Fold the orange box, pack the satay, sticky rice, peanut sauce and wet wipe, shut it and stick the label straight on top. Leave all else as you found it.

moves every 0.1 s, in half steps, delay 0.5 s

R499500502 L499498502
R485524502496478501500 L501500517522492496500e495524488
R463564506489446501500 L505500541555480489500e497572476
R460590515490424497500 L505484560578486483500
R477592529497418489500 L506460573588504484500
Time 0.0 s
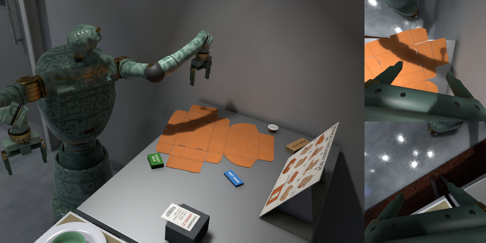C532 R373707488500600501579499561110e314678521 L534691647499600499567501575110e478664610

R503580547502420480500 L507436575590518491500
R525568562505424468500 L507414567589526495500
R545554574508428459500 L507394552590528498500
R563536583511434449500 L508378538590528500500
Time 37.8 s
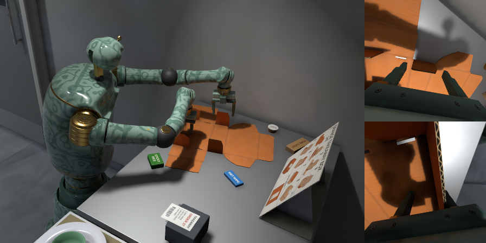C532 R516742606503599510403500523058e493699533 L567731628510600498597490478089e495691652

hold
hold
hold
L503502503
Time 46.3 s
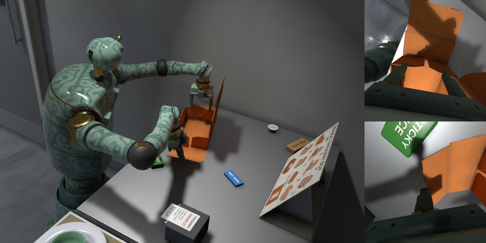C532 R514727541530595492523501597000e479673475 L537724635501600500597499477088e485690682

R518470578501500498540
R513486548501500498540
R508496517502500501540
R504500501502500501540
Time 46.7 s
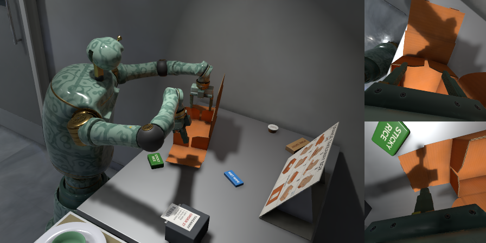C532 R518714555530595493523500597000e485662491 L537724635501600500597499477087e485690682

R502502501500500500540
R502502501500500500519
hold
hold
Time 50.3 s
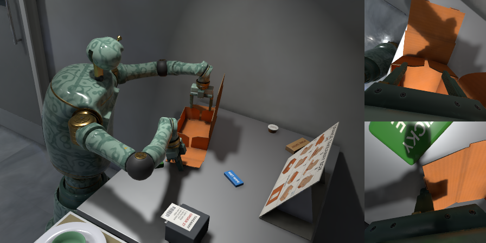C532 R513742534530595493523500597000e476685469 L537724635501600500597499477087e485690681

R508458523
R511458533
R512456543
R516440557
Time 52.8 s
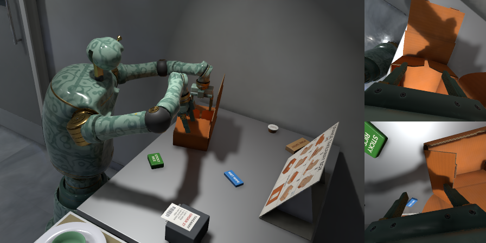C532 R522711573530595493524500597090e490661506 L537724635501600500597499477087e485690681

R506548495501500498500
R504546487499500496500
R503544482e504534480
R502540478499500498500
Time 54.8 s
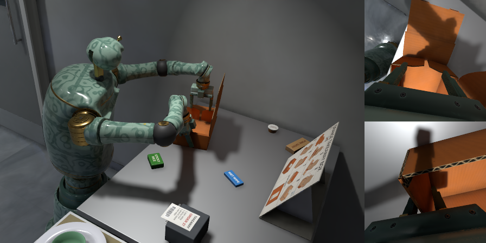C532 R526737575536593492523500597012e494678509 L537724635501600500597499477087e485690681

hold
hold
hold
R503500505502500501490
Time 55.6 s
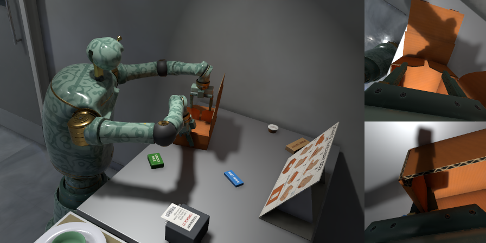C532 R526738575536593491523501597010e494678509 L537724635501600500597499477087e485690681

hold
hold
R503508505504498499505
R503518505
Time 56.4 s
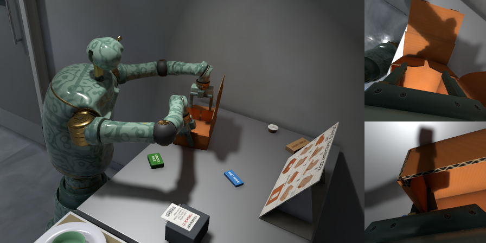C532 R526738575536593490524501597009e494679509 L537724635501600500597499477087e485690681

R503536505
R503532505500498500505
hold
hold
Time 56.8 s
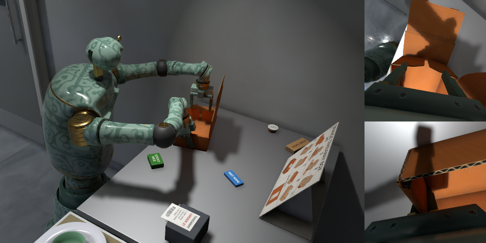C532 R526740574536593491524500597009e494680509 L537724635501600500597499477087e485690681

hold
hold
R505516506499498496490 L503494503
R504504499 L503470503
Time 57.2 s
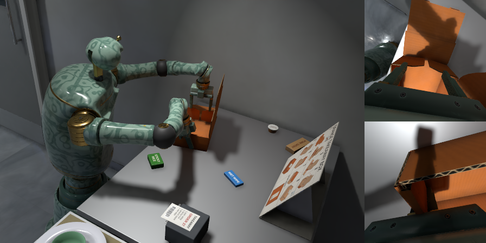C532 R525741575534594492524500597010e494681509 L537724635501600500597499477087e485690681

R500502471 L503468503499500498497
R497502439 L500482500
R492502422
R492504421
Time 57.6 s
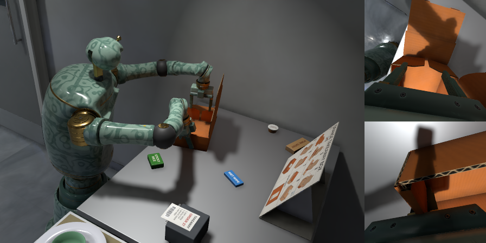C532 R525741575534594492524500597009e494681509 L537724635500600500597499477087e485689681

R494504423
R494504423
R491504424
R492504427
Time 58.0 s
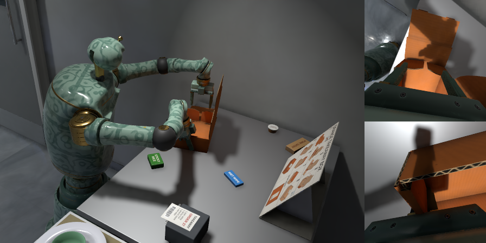C532 R525741567535593492523499597009e492680498 L537719636501600499597499477086e485686682

R493504431
R495504434
R496504457
hold
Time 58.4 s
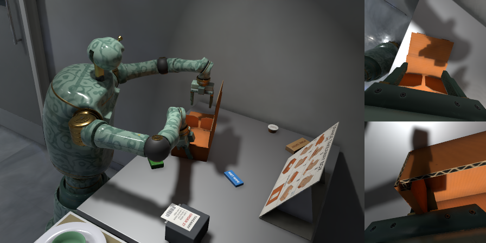C532 R523741551535593492523499597009e485681483 L537719636501600499597499477086e485686682

hold
R501504498499500498500
hold
hold
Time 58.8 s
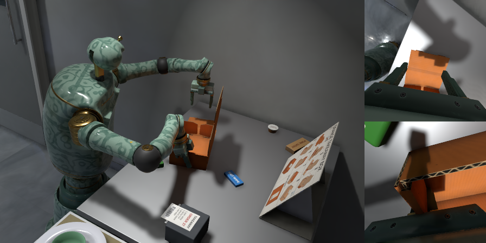C532 R522741537535593492523499597009e479682473 L537719635501600499597499477086e485686681

hold
L497498497
hold
hold
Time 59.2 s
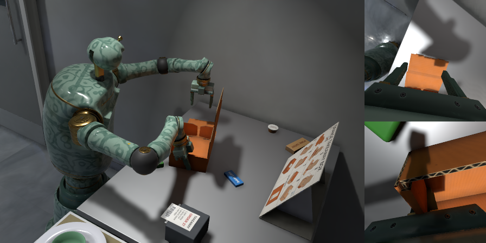C532 R522741536535593492523499597009e478682473 L537719635501600499597499477086e485686681

hold
L503506503493464496460
R501506498 L509512505486426492460
L510518507484412491460
L512520508484410489460e482518526
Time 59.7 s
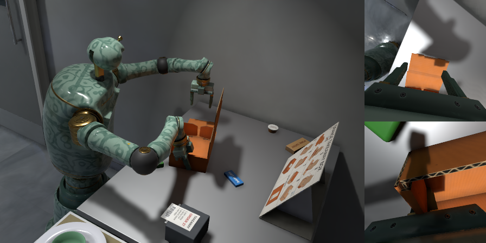C532 R522741536535593492523499597009e478682473 L537719635501600499597499477086e485686681

L512526508483410489465
L512532510483412489500
L511542512482412490500
L511550512482414490500
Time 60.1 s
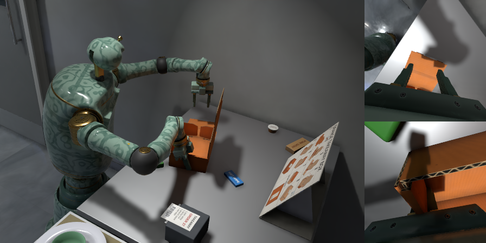C532 R522741536534594492523499597009e478682472 L539721636507600493598494520035e483687685

L511558512484422491500
L510558509488434492500
L505548506493462496500
L499536502
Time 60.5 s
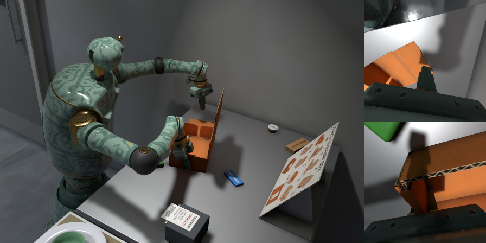C532 R522741536534594492523499597009e478682472 L541727638519598490570493571000e478691691

L498520499
L500506500501500498500
hold
hold
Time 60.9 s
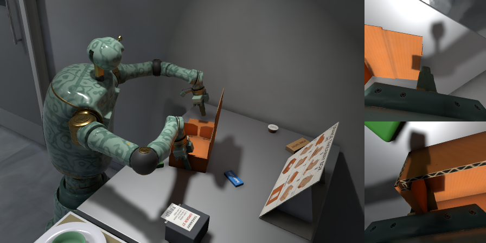C532 R522741536534594492523499597009e478682472 L543740640530595493522500597000e475696694

L500504487
L499502477
L501502477
L500500487
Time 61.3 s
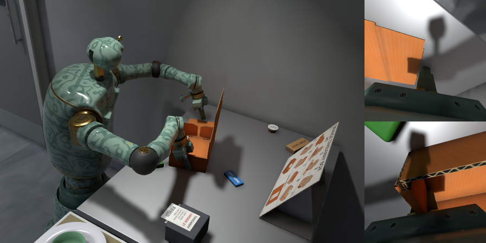C532 R522741536534594492523499597009e478682473 L543742640531595493522500598000e475698694

R502506501 L500492492
L498480491
L498468487
L497464482
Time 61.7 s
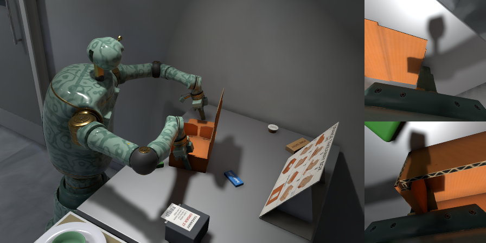C532 R522741536534594492523500597009e478682473 L543742638531595494521500598000e476697693

L494460477
L492456471498502501500
L491456460
L490456449
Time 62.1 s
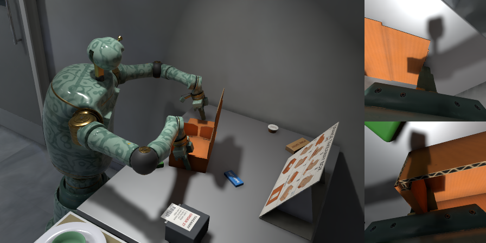C532 R522741536534594492524500597009e478682473 L543738638531595494521499598000e477696692

L486440435
L483424424
L483422418
L482434411
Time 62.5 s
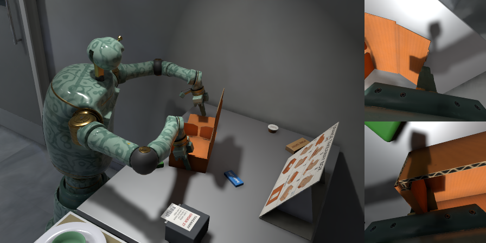C532 R522741536534594492524500597009e478682473 L543731634531595494521499598000e479691690

L481452411
L482468422500500500540
L489484453500500500540
L499494483498500499540
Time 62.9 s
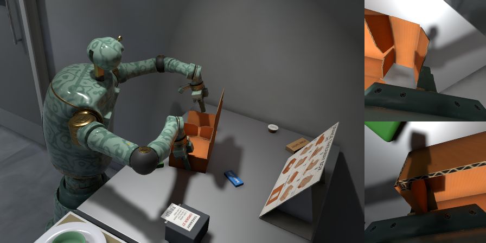C532 R522741536534594492524500597009e479682473 L540717621530595494522500598000e485681681

L501500498498500499540
L500502500500500500540
L500502500500500500524
hold
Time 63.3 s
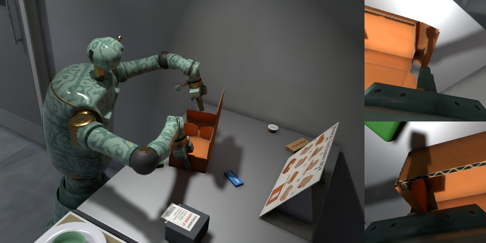C532 R522741536534594492524500597009e479682473 L535708604530595494522499598011e490673670

hold
L502500501
hold
hold
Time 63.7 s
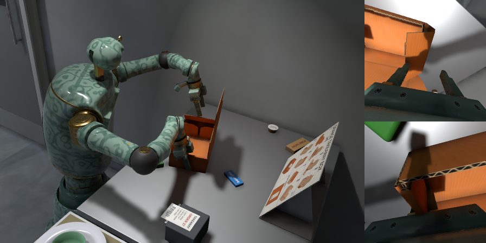C532 R522741536534594492524500597009e479682473 L535708603530595493522500598089e490673670

hold
L498512479501502498500
L494526457
L494538448499502498500
L496544457499500496500
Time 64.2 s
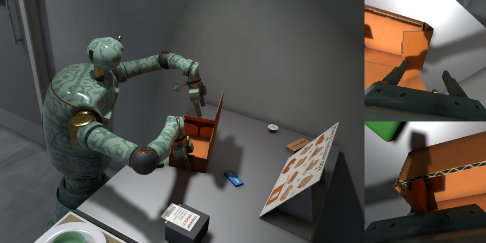C532 R522741536534594492524500597009e478682473 L535708603530595493522500598090e490673670

L498548470
L502550480499500496500
L504550493e504542499
L505546504499500496500
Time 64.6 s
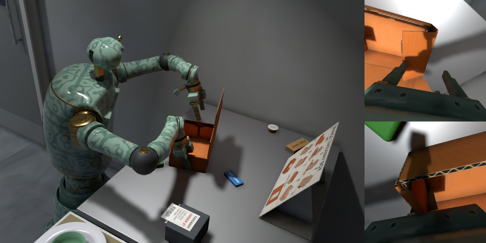C532 R522741536534594492524500597009e479682473 L534713595531595492523500597090e492675666

L509542511
L509540517
L510540522501500496500
L508536521499500496500
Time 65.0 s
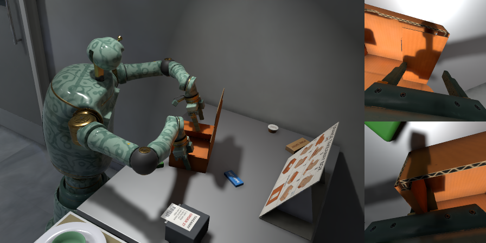C532 R522741536534594492524500597009e479682473 L535724591534594492523500597090e493682663

L503530509
L501522498
L498512493
L499504496
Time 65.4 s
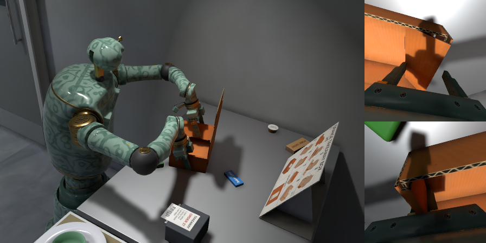C532 R522741536534594492524500597009e479682473 L536731594536593492523500597090e492689666

hold
L502500501500500500460
L501500502500500500460
L501498504502500499460
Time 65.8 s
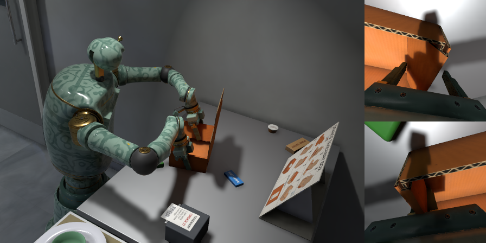C532 R522741536534594492523500597009e479682472 L537736595537593491523500597090e492692667

L501496504502500499460
L503496505501500498467
L501496502500500500500
hold
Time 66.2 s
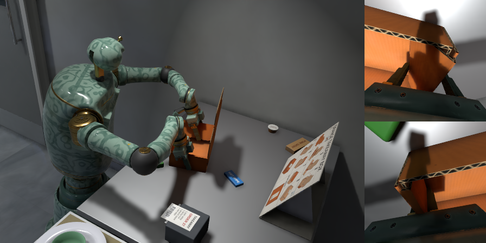C532 R522741537535594494523498597009e478682472 L537737594536593491523501597048e492693667

hold
hold
L498500499498500499505
L498508499
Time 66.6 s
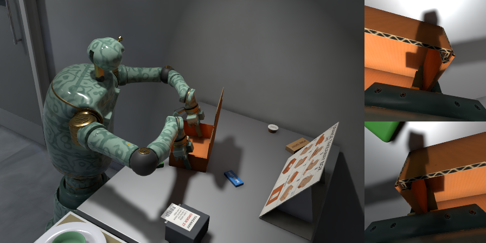C532 R522741537535594494523498597009e478682472 L537737595536593492523500597011e492692667

L498516499
L498522499
L499522498
L499528498
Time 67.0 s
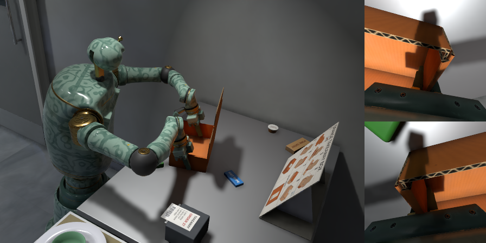C532 R522741537535594494523498597009e478682472 L537737595537593492523499597010e492692667

L499534498
L499532498
hold
hold
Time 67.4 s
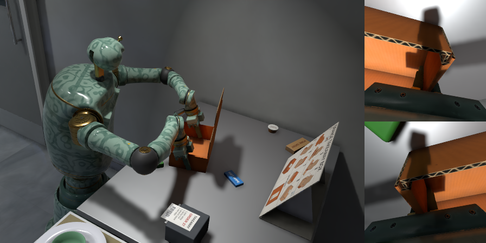C532 R522741537534594492523499597009e479682473 L537739595537592491523500597010e492694667

hold
hold
hold
R502502499500500500500
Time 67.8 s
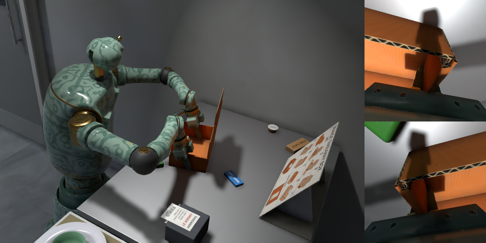C532 R522741537534594492523499597009e479682473 L537740595535593492523500597010e492695667

hold
hold
L501526496499500498505
R502502499500500500500
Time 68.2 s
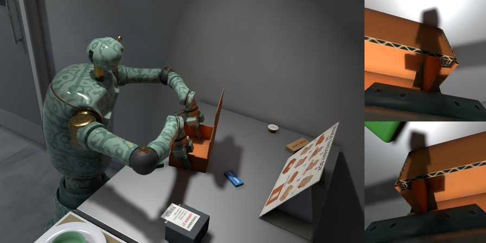C532 R522741537534594492523499597009e479682473 L537740595535593492523500597009e492695667

hold
hold
hold
hold
hold
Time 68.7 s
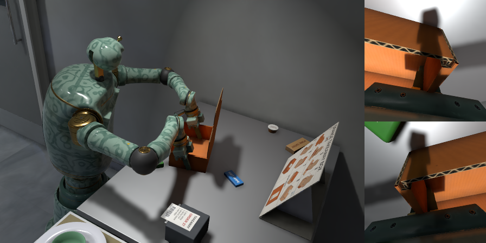C532 R522741537534594492524499597009e479682473 L537740595535593492523500597009e492695667

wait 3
R502504499499500498517 L501512496499502496517
R502506499497500495500 L501494496
L497454497499500498500
L494410500
L490388505
R501508498 L491388510501498498500
R501506498 L495394524501492498500
L500400542502484499500
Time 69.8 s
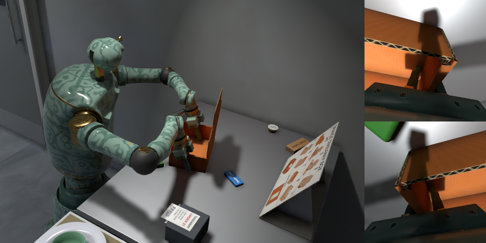C532 R522741536535593492524500597026e479682473 L536734595536593491523501597026e492692667

L503404559502480499500
L503408566502478499500
L504410570501476498500
L506412571501476498500
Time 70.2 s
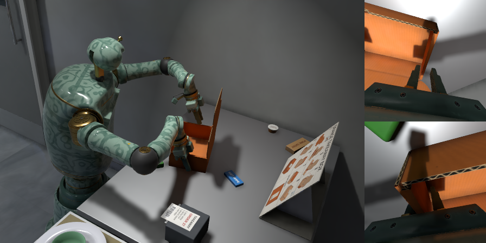C532 R522741536535593492523500597026e479682473 L535713598537592492521500598026e491677669

L508414573502476499500
L509418576502476499500e470456516
L512426581502474499500e473466515
R500500500 L517432591502472499540
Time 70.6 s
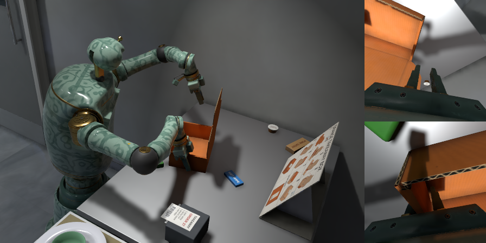C532 R522741536535593492523500597026e479682473 L535693611539592499505499600026e485662675

R496470499 L520442596502472499540
R494436500 L522446601503472497540
R491416503 L522454602503472497539
R491416503 L526460604503472497500
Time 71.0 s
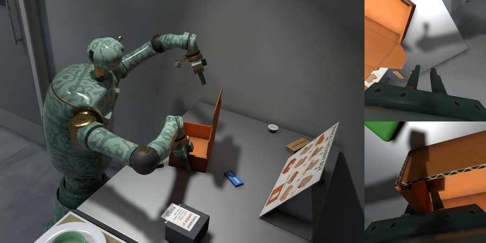C532 R522741536535593492523500597026e479682473 L537675628540591507487498599026e478653679

R493418502 L528462604503472497500
R493422502 L525464597503474497500
R494450500 L515478561503482497500
L504492520
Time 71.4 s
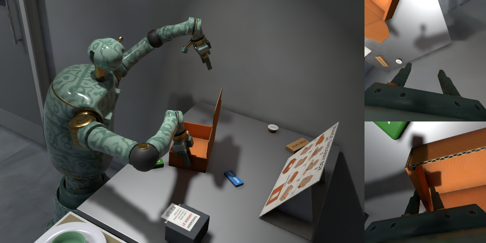C532 R521730537536593491523500597026e478675472 L542664649538591516467497594096e473648682

R501500498
L501500498502500501500
hold
hold
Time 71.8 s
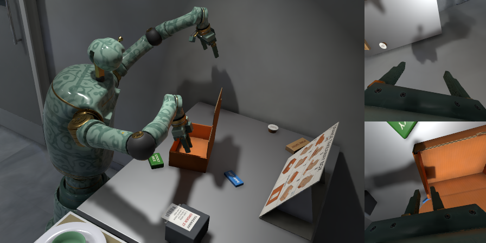C532 R519714537536593491523500597026e475665473 L547657668536590524450497587097e472646681

hold
hold
R496498499
hold
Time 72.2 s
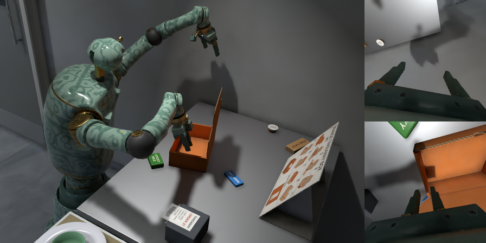C532 R519714537536593491523500597026e475665473 L547657668536590525450496587097e472646681

R496498499
hold
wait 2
B500502497
B499505490
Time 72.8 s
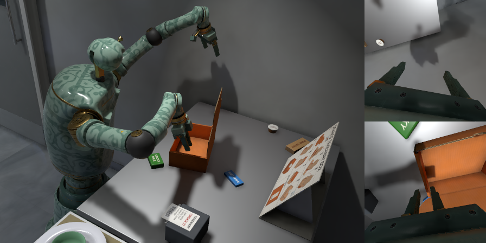C532 R519714537536593491523500597026e475665473 L547657668536590525450496587097e472646681

B499509481
B498513473
B498517466
B498521459
B498524452
B498527445
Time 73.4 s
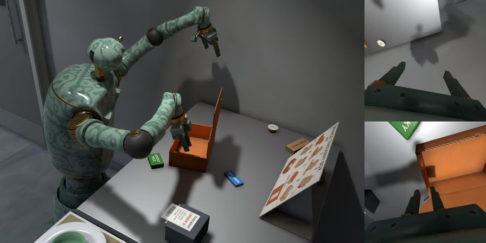C532 R517714534536593490527500596026e472665472 L550657664537590524454496588097e475646680

B497530440
B497533434
B497536429
B498538425
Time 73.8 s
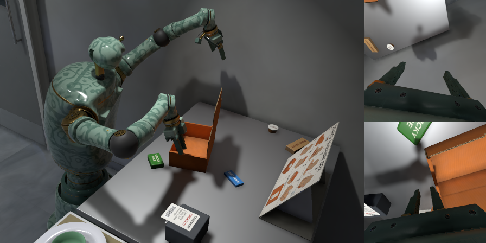C532 R509714528534593485539500592026e458665472 L559657652540590519465496594097e486646678

B497539422
R500500500 B497540419
B497542417
B498542416
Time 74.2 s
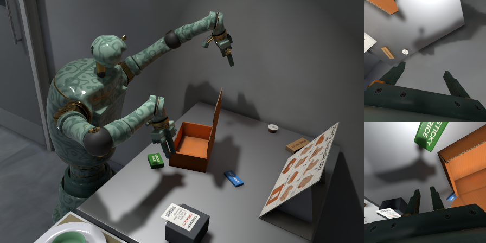C532 R495714520530593479557500582026e435665475 L569657632543590510485496599097e502646672

B498542416
B497542417
B497542417
B497540419
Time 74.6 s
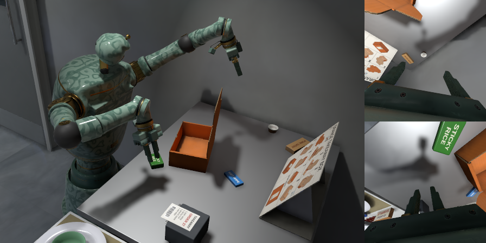C532 R477714514524593472575500566026e408665485 L576657604544590500509496599097e520646660

B498539422
B498537425
B497535430
B497533435
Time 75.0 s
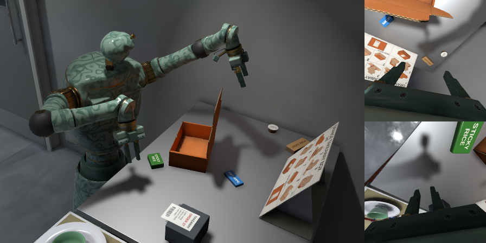C532 R458714512517593467589500545026e383665502 L576657576542590489534496594097e536646643

B497530441
B498527446
B498523453
B498520460
